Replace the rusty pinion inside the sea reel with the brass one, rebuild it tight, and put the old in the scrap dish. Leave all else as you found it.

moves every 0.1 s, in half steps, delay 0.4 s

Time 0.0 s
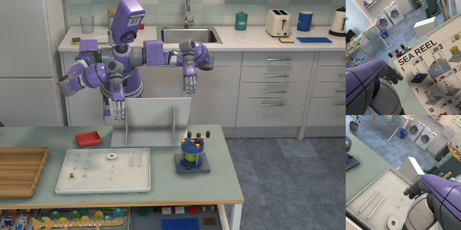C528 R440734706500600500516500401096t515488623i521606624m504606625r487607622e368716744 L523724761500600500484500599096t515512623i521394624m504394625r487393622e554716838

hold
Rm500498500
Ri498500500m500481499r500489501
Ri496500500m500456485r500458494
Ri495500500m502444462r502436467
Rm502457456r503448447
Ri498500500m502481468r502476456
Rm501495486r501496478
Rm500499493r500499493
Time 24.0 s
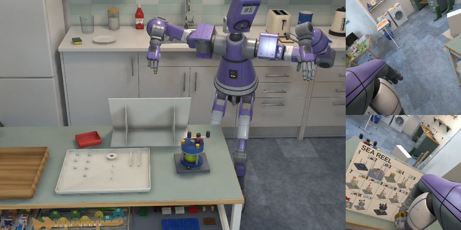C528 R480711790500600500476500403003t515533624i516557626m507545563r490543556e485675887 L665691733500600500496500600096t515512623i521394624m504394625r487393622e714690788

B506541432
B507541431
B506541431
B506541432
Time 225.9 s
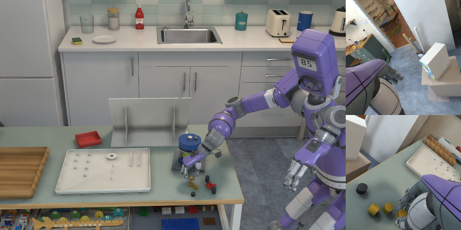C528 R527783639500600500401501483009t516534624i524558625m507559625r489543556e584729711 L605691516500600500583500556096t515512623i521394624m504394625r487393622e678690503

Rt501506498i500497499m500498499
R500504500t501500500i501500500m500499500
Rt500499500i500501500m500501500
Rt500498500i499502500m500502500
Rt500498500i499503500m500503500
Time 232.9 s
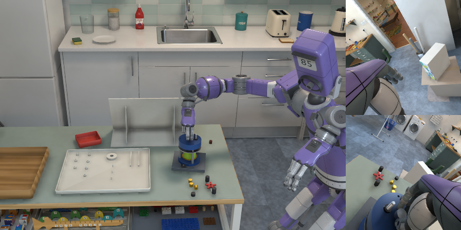C528 R525751678500600500491500400014t515532624i524562625m506560624r490542556e591706731 L605691516500600500583500556096t515512623i521394624m504394625r487393622e678690503

hold
R500500500497500501500
hold
R499504502
R499508502
R500510500
R501510498
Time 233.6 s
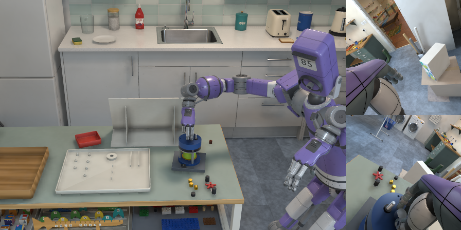C528 R525751678500600500490500400014t515532624i524562625m506560624r490542556e591706732 L605691516500600500583500556096t515512623i521394624m504394625r487393622e678690503

R500510500
R502510501
R500510500
R500508500
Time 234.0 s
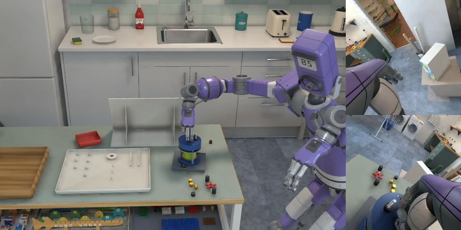C528 R525753678500600499490499401014t515532624i524562625m506560624r490542556e591706732 L605691516500600500583500556096t515512623i521394624m504394625r487393622e678690503

hold
hold
Rt501508498i499495499m500497499
R500502500502500501500t501500500i500499500m500499500
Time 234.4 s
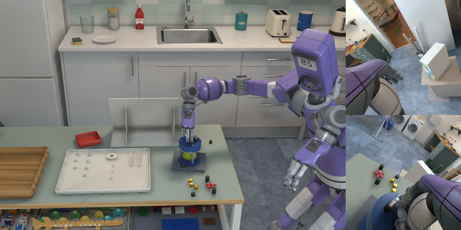C528 R525755678500600499490499400014t515532624i524562625m506560624r490542556e591707732 L605691516500600500583500556096t515512623i521394624m504394625r487393622e678690503

Rt500499500i500501500m500501500
Rt500499500i500502500m500502500
Rt500498500i500503500m500503500
Rt500498500i500503500m500503500
Rt500493500i500508500m500507500r500499504
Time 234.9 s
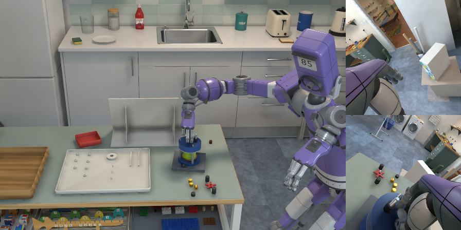C528 R525755678500600500490500400015t515531624i524562625m506561625r490542556e591707732 L605691516500600500583500556096t515512623i521394624m504394625r487393622e678690503

Rt500491500i500509500r500498506
Rt500491500i499508500m500505500r500498506
Rt500493500i499505500r500499506
Rt500495500i499505500m500502500
R500500500i500504500r500500503
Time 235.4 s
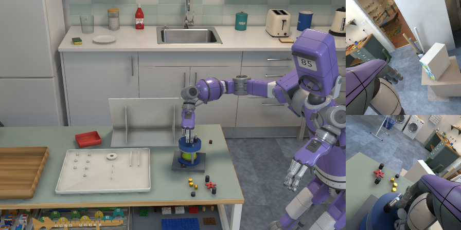C528 R525755678500600500490500400022t515529624i524565625m506565625r490542557e591707732 L605691516500600500583500556096t515512623i521394624m504394625r487393622e678690503

R500498500t500499500
Rt500504500i501499500m500499500
Rt501512499i500494500m500495499r500500498
R500498500t501519497i500491499m500492498r500500497
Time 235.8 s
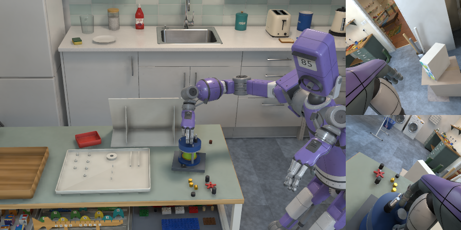C528 R525755678500600500490500400037t515520624i523573625m506570625r490540565e591707732 L605691516500600500583500556096t515512623i521394624m504394625r487393622e678690503

Rt500500501i500498501m500502501r500500501
Rr500500502
Rt499489502i500503501
Rt500495500
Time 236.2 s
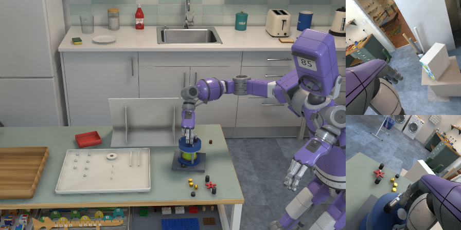C528 R525755678500600500490500400037t515520624i524575625m506570625r490540566e591707732 L605691516500600500583500556096t515512623i521394624m504394625r487393622e678690503

R500498500t500503500i500496500m500497500
R500480500t500506499i500497499m500498499
R499458497t501511498i500495499m500496499r500500498
R500436487500508500500t500501500i500498500m500499500r499500500
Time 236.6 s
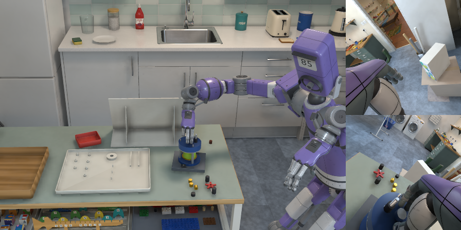C528 R525754678500600500490500400033t515523625i524571626m506571625r490540566e591707732 L605691516500600500583500556096t515512623i521394624m504394625r487393622e678690503

R501430471500518500500t500505499i500496499m500497499r500500499e495476502
R501450440501536498500t500497501i500501500m500500501r500500501e496478503
R502484411501554498500i500501500
R503510396500564500500
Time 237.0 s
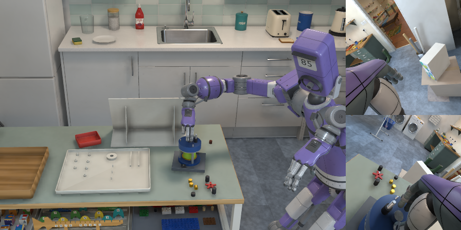C528 R525750678499600500490500400026t515527624i523568625m506569625r490540566e591706732 L605691516500600500583500556096t515512623i521394624m504394625r487393622e678690503

R502518398499566502500
R503534401497572501500
R503548410497576501500
R503570428497580501500
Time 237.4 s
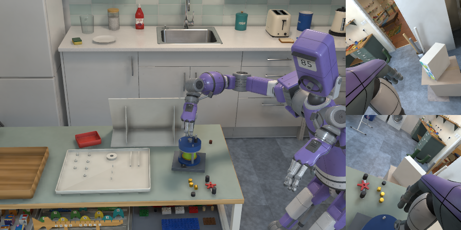C528 R526741669500600501472501404023t515529624i523566625m506567625r490540565e590702732 L605691516500600500583500556096t515512623i521394624m504394625r487393622e678690503

R501588449499582502500
R501598471499570502500
R501596489499554502500
R501582498500532500500
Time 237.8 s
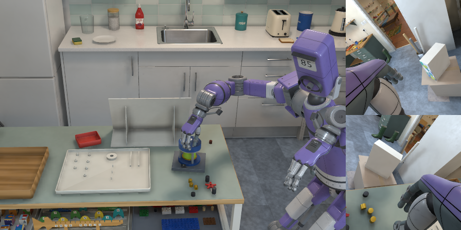C528 R526747647501600501425501434026t515527624i523567625m506568626r490540566e584706725 L605691516500600500583500556096t515512623i521394624m504394625r487393622e678690503

R500560500500514500500
R500532500
hold
hold
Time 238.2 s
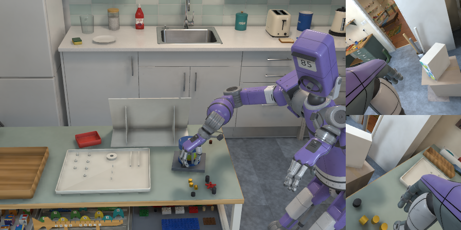C528 R526766639500600500403500477026t515527624i523567625m506568626r490540566e580718715 L605691516500600500583500556096t515512623i521394624m504394625r487393622e678690503

hold
R500518500e499500497
R500536500
R500548500
